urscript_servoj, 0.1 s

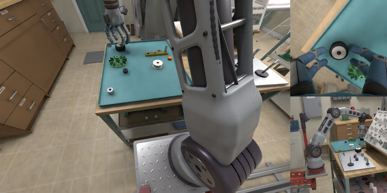R joints -22 33 74 0 73 157, 905 236 48, -1 0 -100, -71 -71 1, 60, tips 18 -38 139, 18 38 139, -18 38 138, -18 -38 139. Torso joints 156. Base. Camera 318 179 317, 57 -9 -81, -16 -99 0
servoj([-0.3809, 0.5767, 1.2896, -0.0014, 1.2817, 2.7357])
rq_move(134)
set_thumb([0.018, -0.038, 0.139])
set_index([0.018, 0.038, 0.139])
set_middle([-0.018, 0.038, 0.138])
set_ring([-0.018, -0.038, 0.139])
set_torso([0.156])
set_base([0.000, 0.000, 0.0000])

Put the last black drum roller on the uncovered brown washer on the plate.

servoj([-0.3816, 0.5863, 1.3295, -0.0012, 1.2331, 2.7367])
set_thumb([0.018, -0.039, 0.139])
set_middle([-0.018, 0.038, 0.139])
set_base([0.000, 0.000, 0.0001])
